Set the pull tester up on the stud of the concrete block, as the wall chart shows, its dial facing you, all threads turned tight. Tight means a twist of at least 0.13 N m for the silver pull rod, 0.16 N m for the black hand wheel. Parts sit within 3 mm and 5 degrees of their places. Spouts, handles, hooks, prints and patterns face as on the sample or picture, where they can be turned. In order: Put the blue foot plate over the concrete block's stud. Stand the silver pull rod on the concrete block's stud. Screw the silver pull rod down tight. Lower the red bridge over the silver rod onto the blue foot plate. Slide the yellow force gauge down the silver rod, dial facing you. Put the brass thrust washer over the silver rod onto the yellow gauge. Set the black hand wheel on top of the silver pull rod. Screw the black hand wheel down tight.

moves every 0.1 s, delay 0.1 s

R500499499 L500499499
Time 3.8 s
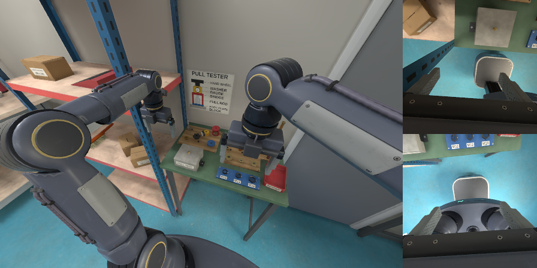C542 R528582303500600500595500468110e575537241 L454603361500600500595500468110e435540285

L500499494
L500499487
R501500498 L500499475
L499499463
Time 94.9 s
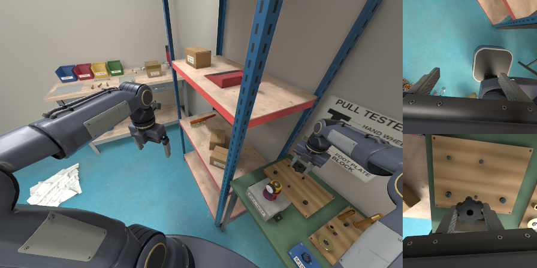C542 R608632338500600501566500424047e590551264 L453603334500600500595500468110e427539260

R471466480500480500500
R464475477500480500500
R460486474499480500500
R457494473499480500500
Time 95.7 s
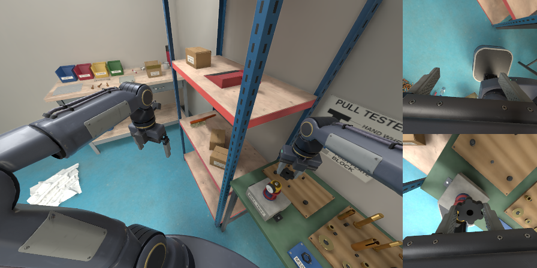C542 R578622319501600501595499470047e584541244 L453603334500600500595500468110e428539260

R482505488499491500500
R491503495500495501500
hold
R500499499
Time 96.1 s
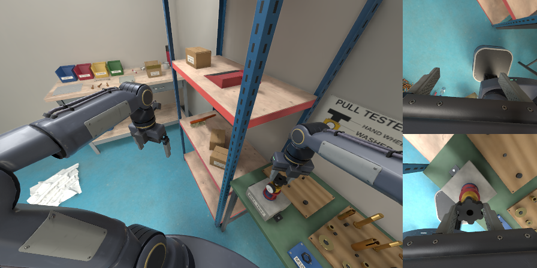C542 R573623316500600500598500479047e583540242 L453603334500600500595500468110e428539260

hold
R500500498
R500503498
R500505499
R500504499
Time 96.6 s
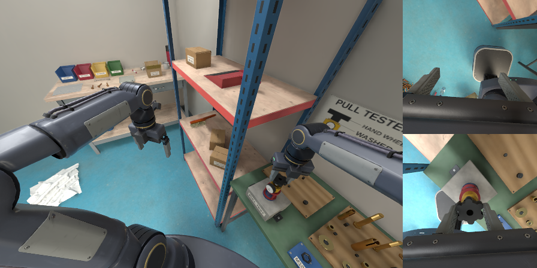C542 R573624316500600500598500479047e583540242 L453603334500600500595500468110e428539260

hold
hold
R501499499500523499500
R501499499500546499500
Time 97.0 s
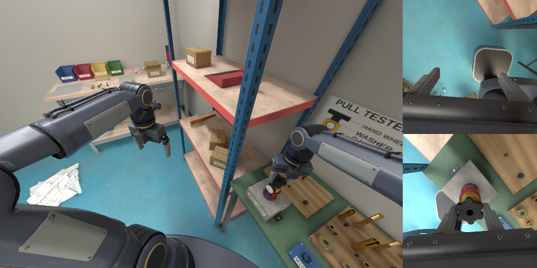C542 R573625316500600500597500476047e583540243 L453603334500600500595500468110e428539260

R501499499500557500500
R501499498500559500500
R501499498500560499500
R500498499500559500500
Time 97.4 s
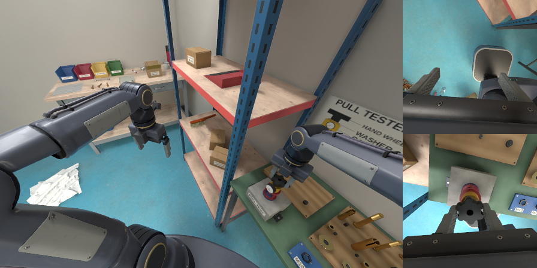C542 R573625316500600500550500414047e581539243 L453603334500600500595500468110e428539260

R500498499500560500500
R500498499500555500500
R500498499500537500500
hold
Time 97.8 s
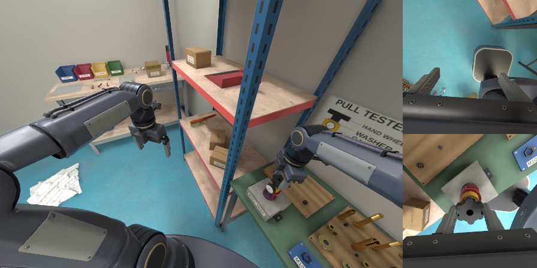C542 R573625316500600500471500404047e579539243 L453603334500600500595500468110e428539261

hold
hold
R500499499500500500500
hold
hold
hold
R500499499500500500513
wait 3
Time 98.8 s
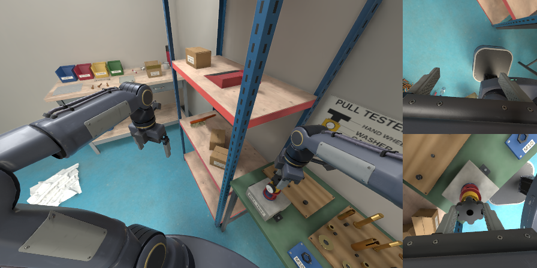C542 R573625316500600500468500405051e579539242 L453603334500600500595500468110e428539261

hold
hold
R500500498500491500500
R500499499500470500500
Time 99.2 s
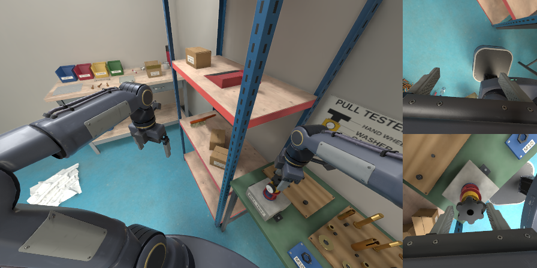C542 R573625316500600500469500405060e579539243 L453603334500600500595500468110e428539260

R500498499500451500500
R500498499500443500500
R500499499500442500500
R500499499500442500500
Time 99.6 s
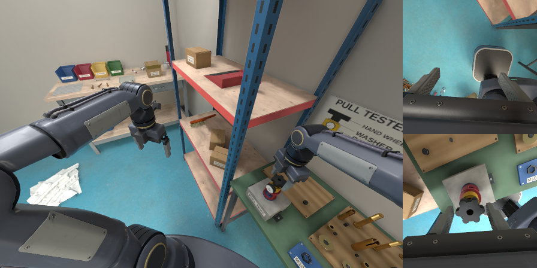C542 R573624316500600500545500411060e581539242 L453603334500600500595500468110e428539260

R500500499500440500500
R500500499500440500500
R499500499500441499500
R499499498500441499500
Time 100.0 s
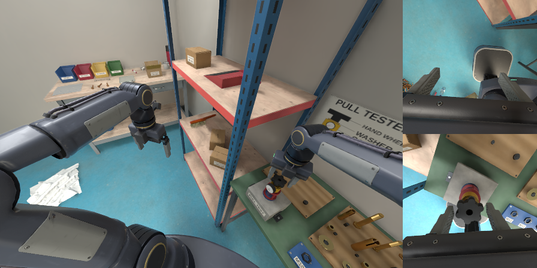C542 R574625316500600500593500464060e583540243 L453603334500600500595500468110e428539260

R500499498500441500500
R500499499500441500500
R500499500500441500500
R500499499500440500500
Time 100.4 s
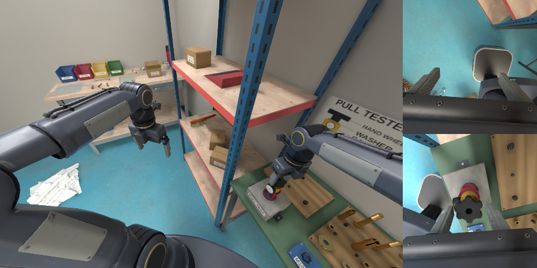C542 R573625316500600500584500555060e585541242 L453603334500600500595500468110e428539260

R500499499500441500500
R500500498500441499500
R500500499500442499500
R500500499500440500500
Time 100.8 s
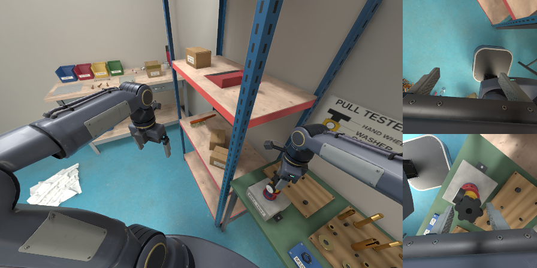C542 R573625316501600500526499597060e587542242 L453603334500600500595500468110e428539260

R500499499500441500500
R500499498500441500500
R499499498500450500500
R499500499500470500500
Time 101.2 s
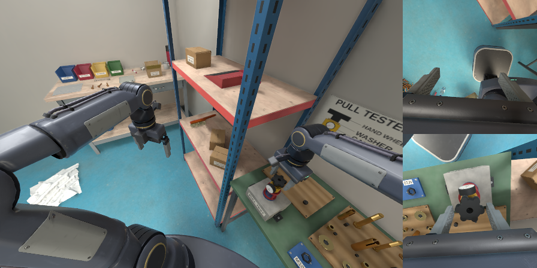C542 R573624316500600500440500580060e589543242 L453603334500600500595500468110e428539260

hold
hold
R500499499500500500479
hold
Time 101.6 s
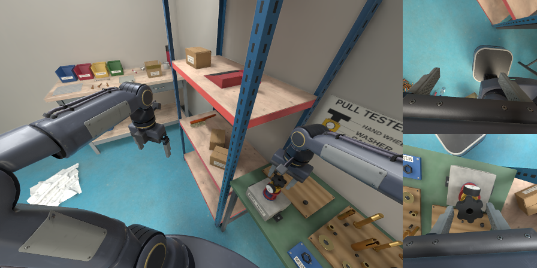C542 R573625316500600500433500574060e589543243 L453603334500600500595500468110e428539260

hold
hold
hold
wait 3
R500499499500524500500
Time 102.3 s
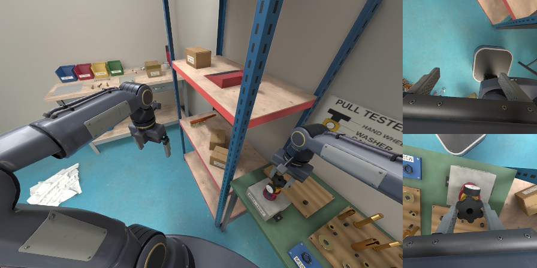C542 R573625316500600500433500574047e589543243 L453603334500600500595500468110e428539261

R500499499500547500500
R500499499500558500500
R500499499501559500500
R500499499501560500500
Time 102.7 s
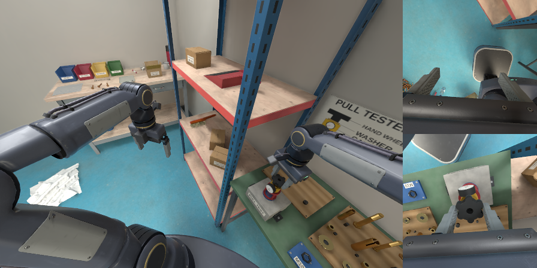C542 R573625316500600500500500600047e587542242 L453603334500600500595500468110e428539261

R500499499500559500500
R500499499501560500500
R500499500501558500500
R500500500501559500500
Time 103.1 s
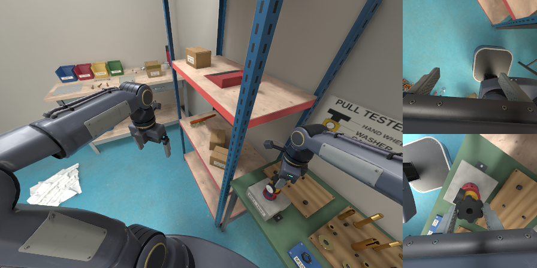C542 R573625316500600500567500574047e585541243 L453603334500600500595500468110e428539261

R500500500501556500500
R500500500501545500500
R501499500501530500500
R501499500501522500500
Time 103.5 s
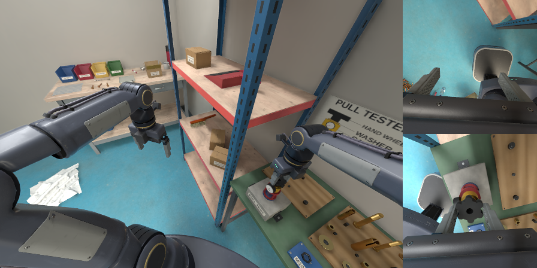C542 R573625316500600500600500510047e583540243 L453603334500600500595500468110e428539261

R501499500501519499500
R501499500501519500500
R501499500501522500500
R501499500501535499500
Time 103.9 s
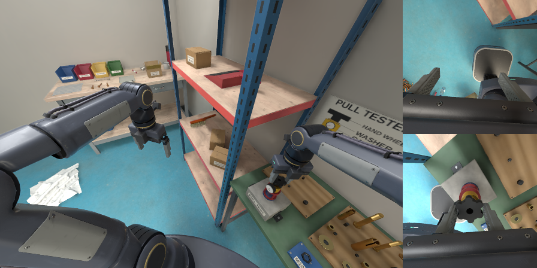C542 R573625316500600500598500481047e583540243 L453603334500600500595500468110e428539261

R501500500501549500500
R501500500501556500500
R501500500501559499500
R501500500501559499500
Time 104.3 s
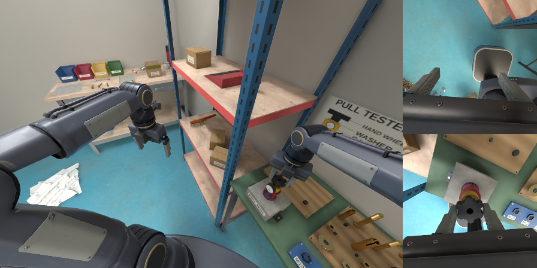C542 R573625316500600500559500419047e581539243 L453603334500600500595500468110e428539261

R501500500501559500500
R501500500501559500500
R501500499500556499513
R502499499500536499500
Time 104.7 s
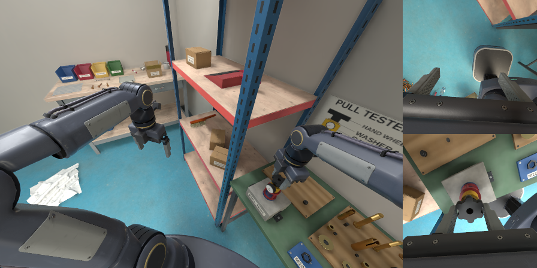C542 R573625316500600500481500402047e579539243 L453603334500600500595500468110e428539261

hold
hold
hold
hold
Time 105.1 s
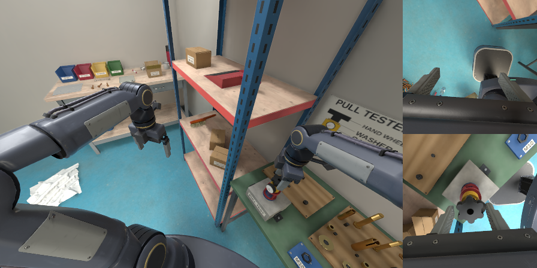C542 R574625316500600500468500405060e578538243 L453603334500600500595500468110e428539260

R499500499500496500500
R499500499500477500500
R500500499500456500500
R500499498500443500500
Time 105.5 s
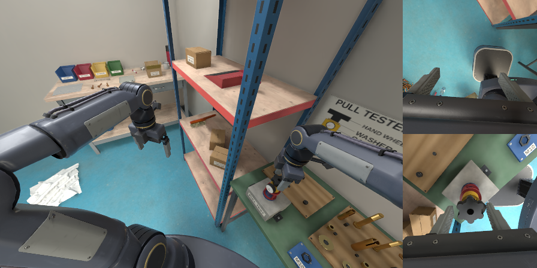C542 R573625316500600500489500401060e579539243 L453603334500600500595500468110e428539260

R500499498500441500500
R500499499500441500500
R500500499500441500500
R500500499500440500500
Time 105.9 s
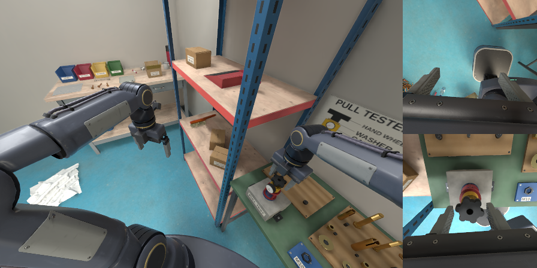C542 R573625316500600500566500425060e581539242 L453603334500600500595500468110e428539261

R500499498500441500500
R500499499500440500500
R500499499500440499500
R500500499500440499500
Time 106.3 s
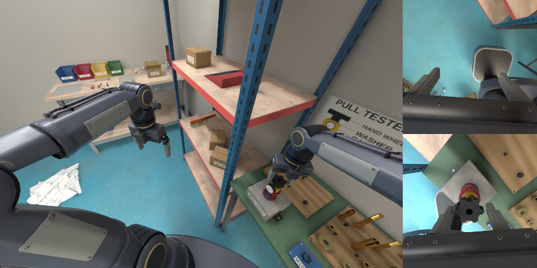C542 R573625316500600500600500499060e583540242 L453603334500600500595500468110e428539261

R500500498500441500500
R500499499500441500500
R500499499500442500500
R499499499500442499500
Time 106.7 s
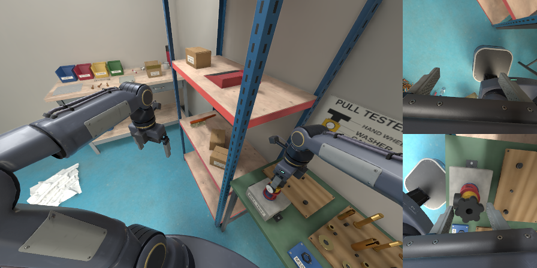C542 R573625316500600501567500574060e585541242 L453603334500600500595500468110e427539260

R500500499500441499500
R500500499500441500500e509504501
R500499499499440500500
R500499498500441500500
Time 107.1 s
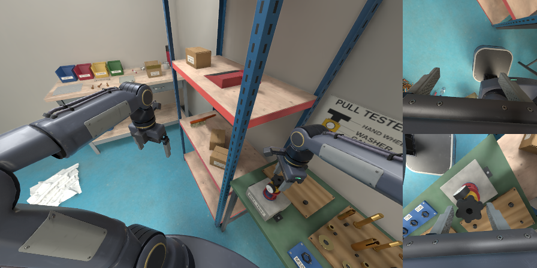C542 R573625316500600500480500598060e588542243 L453603334500600500595500468110e427539260

R499499499500446500500
R500500499500465500500
R500500499
hold
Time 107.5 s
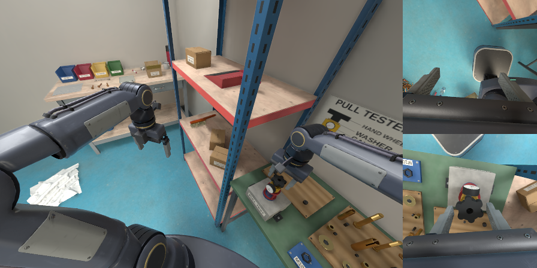C542 R573625316500600500434500575060e590543243 L453603334500600500595500468110e428539260

R500499499501500500478
R500499499
R500499499500500500500
hold
